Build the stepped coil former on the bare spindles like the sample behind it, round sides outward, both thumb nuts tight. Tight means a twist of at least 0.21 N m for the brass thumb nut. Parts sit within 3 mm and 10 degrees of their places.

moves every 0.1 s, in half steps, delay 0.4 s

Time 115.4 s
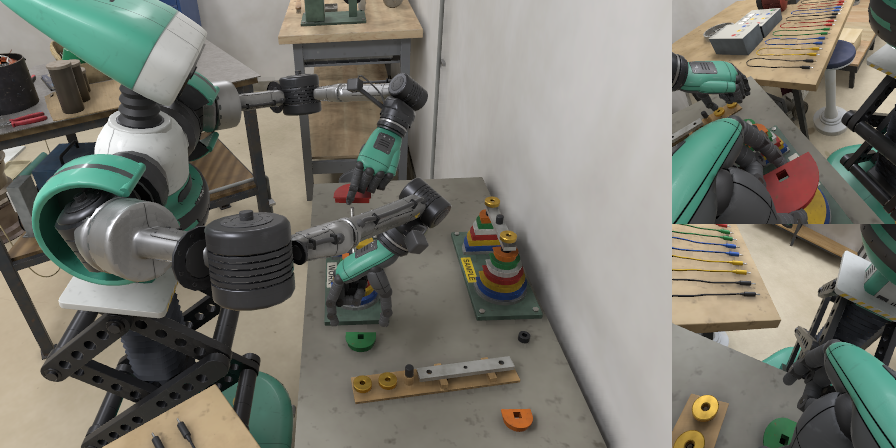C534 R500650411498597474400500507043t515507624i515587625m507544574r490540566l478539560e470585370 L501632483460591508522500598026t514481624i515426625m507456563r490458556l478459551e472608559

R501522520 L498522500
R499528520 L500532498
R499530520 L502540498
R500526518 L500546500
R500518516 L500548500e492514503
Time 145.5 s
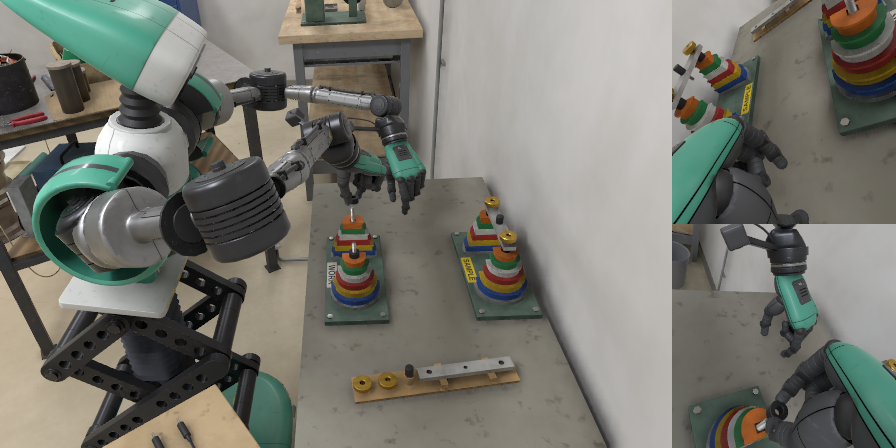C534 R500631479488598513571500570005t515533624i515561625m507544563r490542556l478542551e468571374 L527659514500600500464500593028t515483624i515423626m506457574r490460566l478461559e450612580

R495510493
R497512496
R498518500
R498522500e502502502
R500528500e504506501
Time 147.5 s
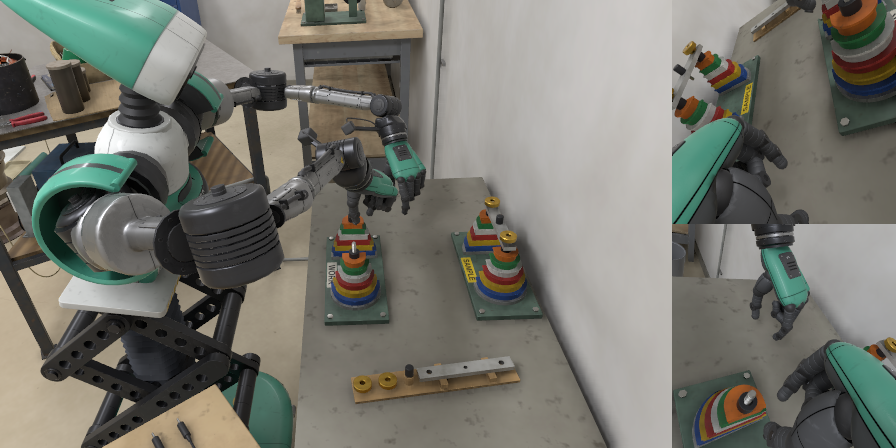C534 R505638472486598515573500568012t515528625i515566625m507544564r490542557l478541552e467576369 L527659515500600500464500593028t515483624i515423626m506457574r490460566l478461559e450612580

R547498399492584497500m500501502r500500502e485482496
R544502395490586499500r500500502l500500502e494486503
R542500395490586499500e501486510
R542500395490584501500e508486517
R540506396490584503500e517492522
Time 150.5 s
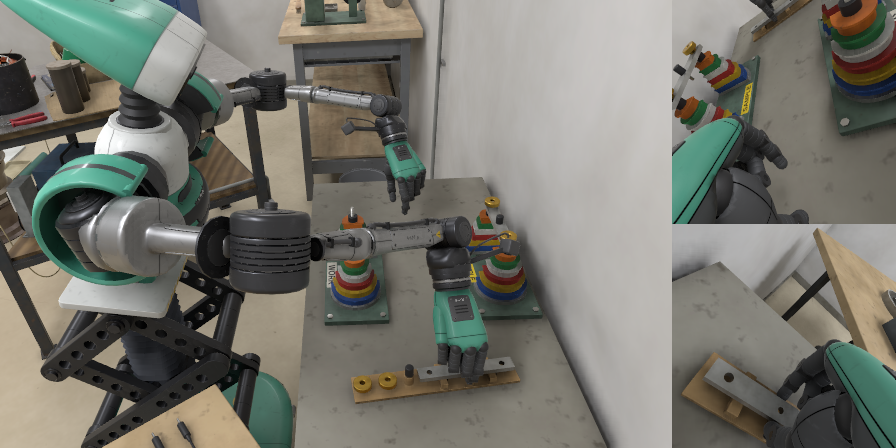C534 R542666398500600500511500401012t515528625i515567625m506544574r490540566l478539559e475587377 L527659514500600500464500593028t515483624i515423626m506457574r490460566l478461559e450612580

R498452500500498500500t502517494i503483494e491472495
R498416502500492500500i502484494m500500497r500500497l501501497e484456490
R495388507500482500500t501517494i502483494m500500497r500500497e477446483
R492374513500468500500m500500497r500500497l500500498e466444474
R489370520500456500500m500500497r500500497l500500498e460440473
R476388532498452502500
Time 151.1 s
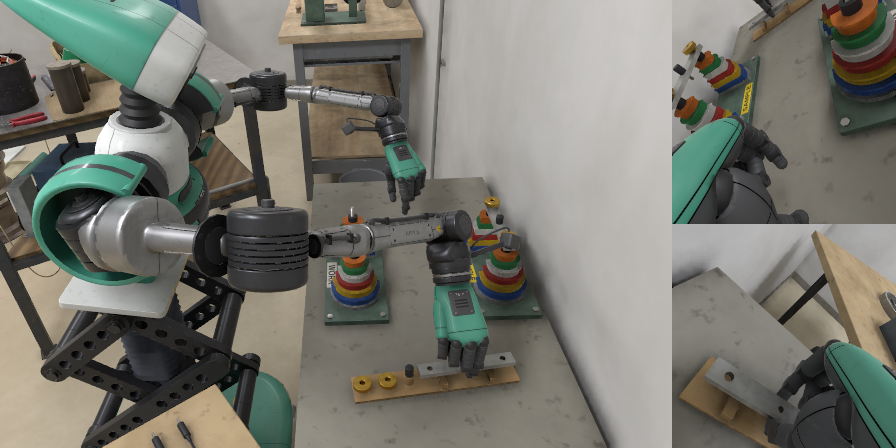C534 R542663398500600500511500401007t515531624i516564625m506544572r490540565l479539558e474585376 L527659514500600500464500593028t515483624i515423626m506457574r490460566l478461559e450612580

R468402549500452500500t502517495m500500497r500501497l500501498
R454436573500452502500
R442460593500450502500e481474497
R434486608500446500500m500500497r500501498l500501498e488480502
R431504613500444500500e495486505
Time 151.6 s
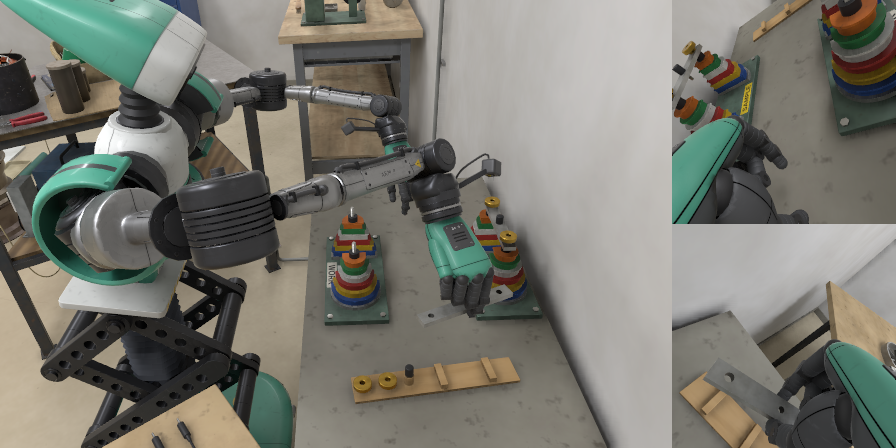C534 R540631402501600500541500409007t515532624i515563625m506544568r490540560l479540554e465571370 L527659514500600500464500593028t515483624i515423626m506457574r490460566l478461559e450612580

R429516615500444502500e506492515
R429522615502444502500m500501499r499501499e511494521
R429528613502444502500e516496526
R429532611502444502500e521498531
R435532600502450502500e523500535
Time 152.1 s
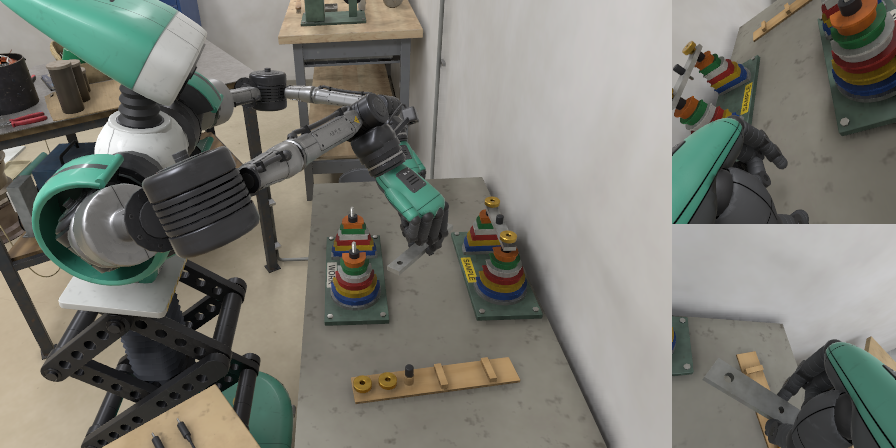C534 R524622426501600499578499437007t515531624i515563625m506544564r490542557l478542552e461565369 L527659514500600500464500593028t515483624i515423626m506457574r490460566l478461559e450612580

R445530586502456502500e523504533
R462526564502468500500e518504528
R476518542502478500500
R489508520
R495502507500496502500
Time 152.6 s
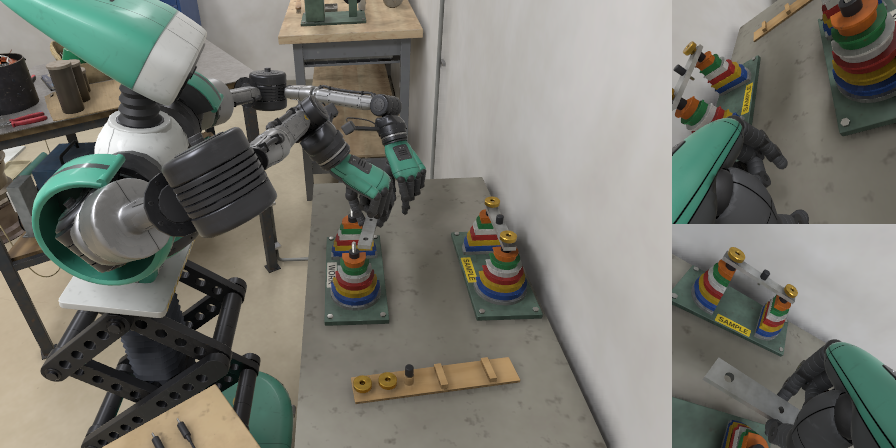C534 R506629454501600500598499481007t515531624i515563625m506545563r490542556l478542551e465563376 L527659514500600500464500593028t515483624i515423626m506457574r490460566l478461559e450612580

R498500500
hold
R500500498
R498504498502502498500
R495510497499504496500
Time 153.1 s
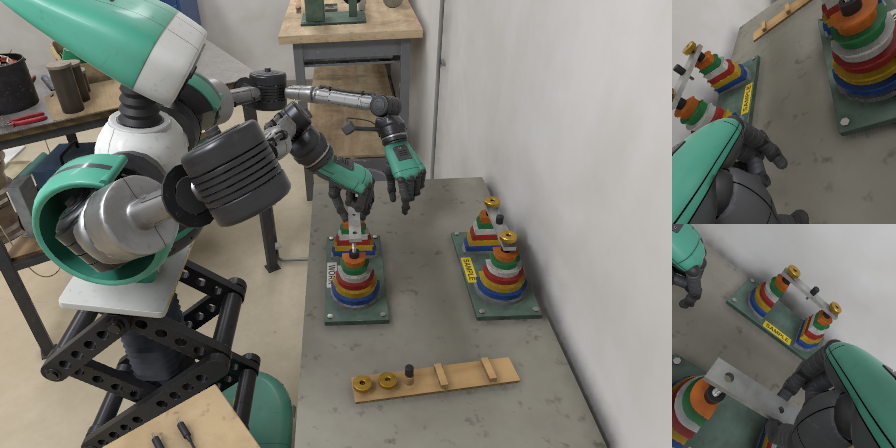C534 R500633464500600500600500499007t515531624i515563625m506545563r490542556l478542551e468564381 L527659514500600500464500593028t515483624i515423626m506457574r490460566l478461559e450612580

R497520496
R500528498
R500534500
R500534500t502513496i502488496
R498520500t501505499i501496499
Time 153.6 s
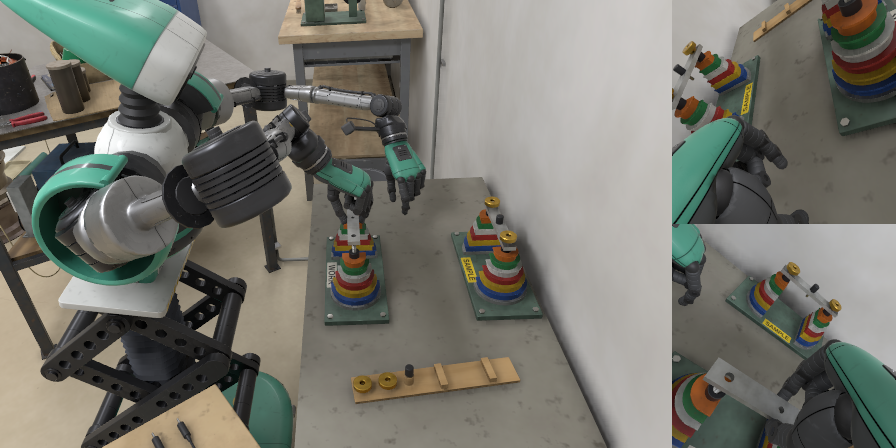C534 R499634463502600500600498498007t515531624i515563625m506545563r490542556l478542551e468564381 L527659514500600500464500593028t515483624i515423626m506457574r490460566l478461559e450612580

Rt500499500i500501500
Ri500501500
R500498498t500498500i500501500
R501484490t500497500i500502500
R501468476
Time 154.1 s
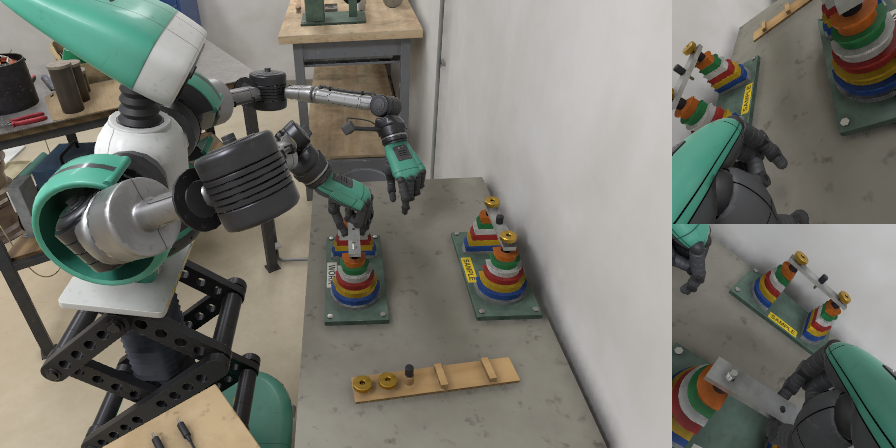C534 R499641463502600500600498498008t515531624i515564625m506545563r490542556l478542551e470567382 L527659514500600500464500593028t515483624i515423626m506457574r490460566l478461559e450612580

R499452452500496500500t500491500i500508500m500499504r500499502l500499501e460486441
R499440432502486500500t501489500i500510500m500498507r500499504l501498505e439496412
R498434415500468502500i500508500m500498507l500499503e417516384
R500436409500448502500t500495500m500500506r500499506l501498504e400540375
R501452403500434502500m500500505l501498503
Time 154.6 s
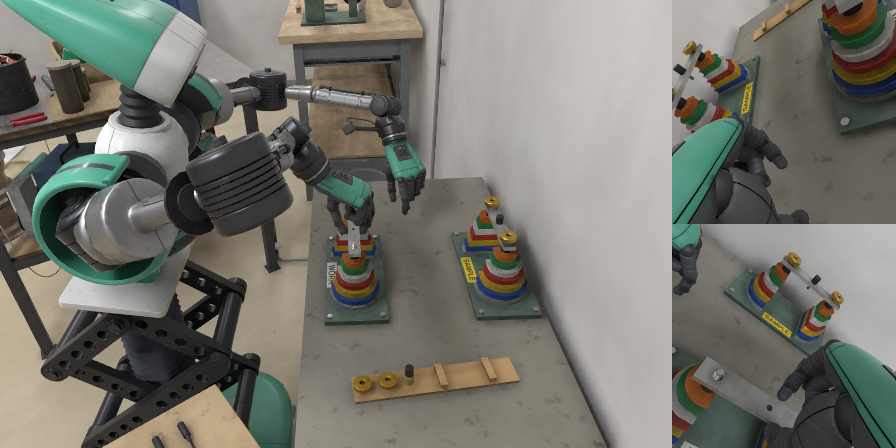C534 R499637460502600500600498498013t515527624i515567625m506545563r490542556l478542551e469566379 L527659515500600500464500593028t515483624i515423626m506457574r490460566l478461559e450612580

R500472397500426500500r500499505
R499498393500424500500r500500502l500500502
R502516395500422500500r500500502
R504534398498422500500
R503548403498422498500l500500501
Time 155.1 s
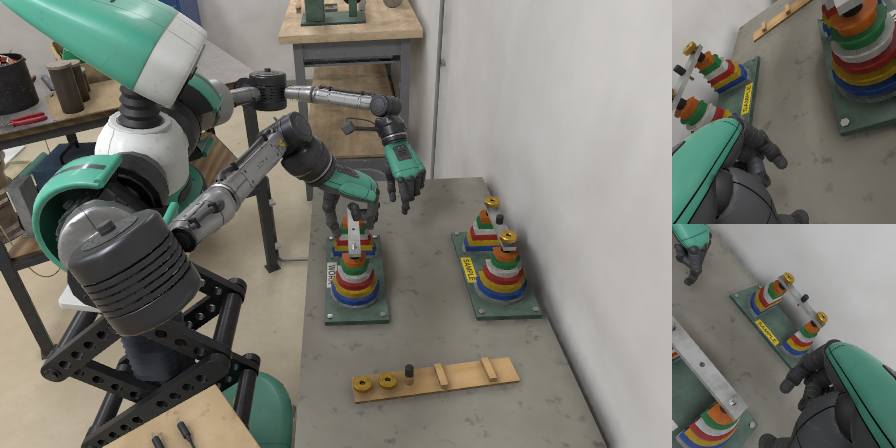C534 R499623437501600501593499537027t515517624i515576625m506543573r490540564l479538557e447573351 L527659514500600500464500593028t515483624i515423626m506457574r490460566l478461559e450612580

R502562411500422498500
R501572419500422500500
R500580429498422500500e523502503
R500584439498424498500e536496509
R500582454498430498500
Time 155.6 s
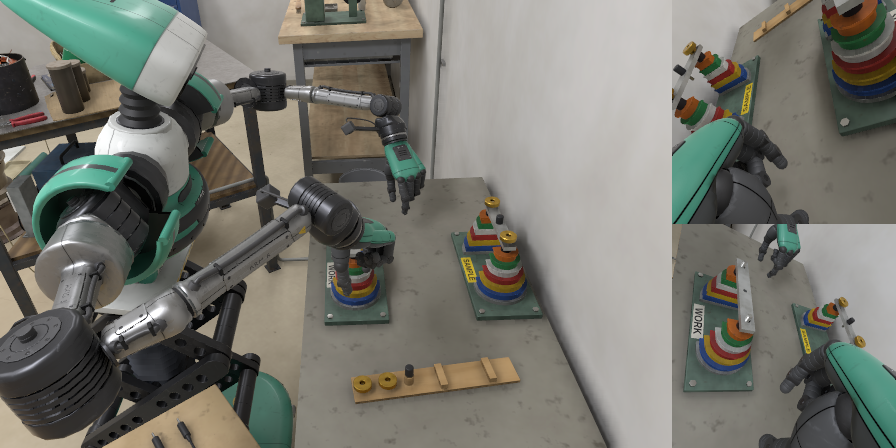C534 R500628413500600501554499584028t515517624i515576625m506543574r490540566l478539559e426592337 L527659514500600500464500593028t515483624i515423626m506457574r490460566l478461559e450612580

R499576466498440498500
R499560478498454500500
R500542486498466500500
R499520492498482498500
R500506498500494498500
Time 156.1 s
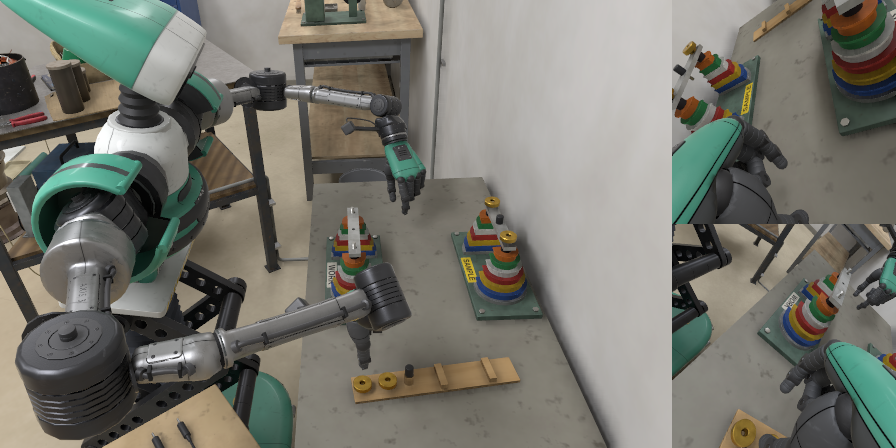C534 R500649396499600501489499599028t515517624i515576625m506543574r490540566l478539559e431594339 L527659514500600500464500593028t515483624i515423626m506457574r490460566l478461559e450612580

hold
hold
R500510502
R501522504
R501528504
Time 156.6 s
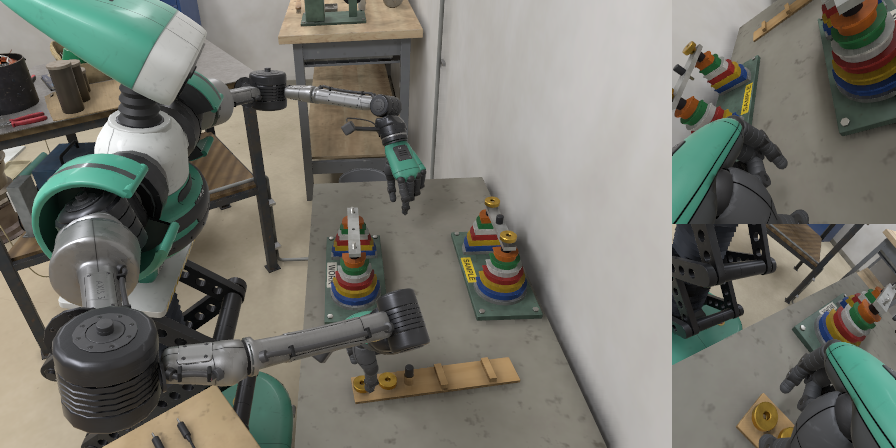C534 R500658392500600501464499593028t515517624i515576625m506543574r490540566l478539559e437595341 L527659514500600500464500593028t515483624i515423626m506457574r490460566l478461559e450612580

R500528502t500503500i500498500
R498522500t500505500i500495500
R500516500t500505500
R500508500t500505500i500496500
Rt500505500i500496500
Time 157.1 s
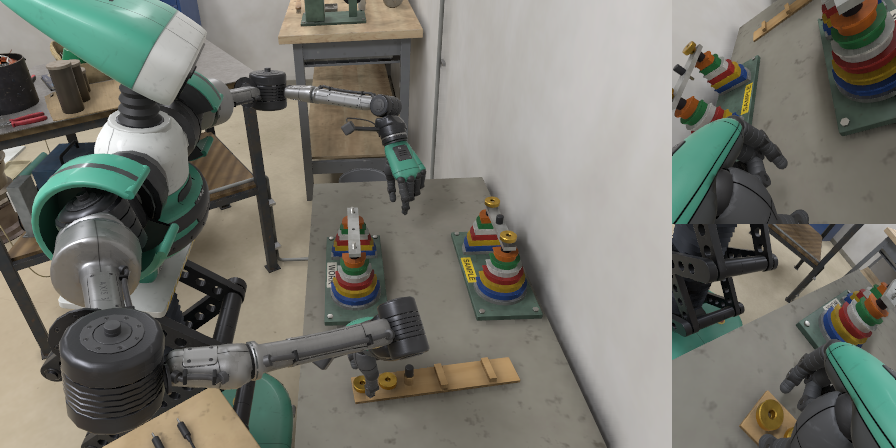C534 R500663393500600501464499593027t515517624i515576625m506543574r490540566l478539559e438596341 L527659514500600500464500593028t515483624i515423626m506457574r490460566l478461559e450612580

Ri500496500
Rt500505500i500496500
Rt500505500i500496500
Rt500505500i500495500
R500498500t500505499i500494499
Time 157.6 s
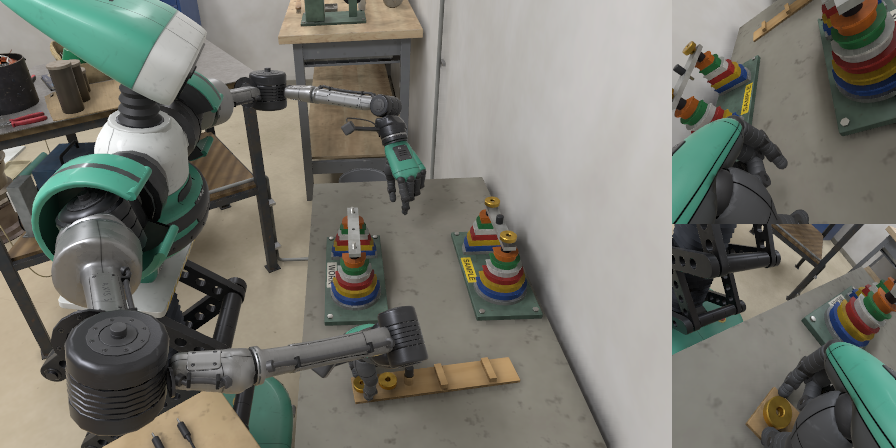C534 R500666393500600501464499593018t515523625i515570625m506543574r490540566l478539559e439597341 L527659514500600500464500593028t515483624i515423626m506457574r490460566l478461559e450612580

R500494500t501512497i502488497m500500497r500500497l501501498
R500486500t502517494i503483494l501501497
R500478502m500500497e500488500
R500468512t501519494i502482494m500500497r500500497l501501498
R499458524498496500500m500500497l501501498
R501448548498482500500m500500497r500500497l500500498
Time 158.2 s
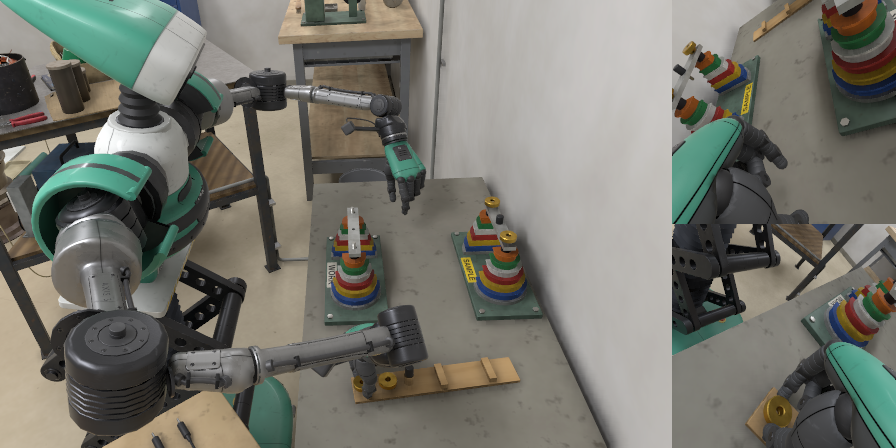C534 R500665393500600501464499593012t515527625i516566626m507543572r490540565l479539558e439597341 L527659514500600500464500593028t515483624i515423626m506457574r490460566l478461559e450612580

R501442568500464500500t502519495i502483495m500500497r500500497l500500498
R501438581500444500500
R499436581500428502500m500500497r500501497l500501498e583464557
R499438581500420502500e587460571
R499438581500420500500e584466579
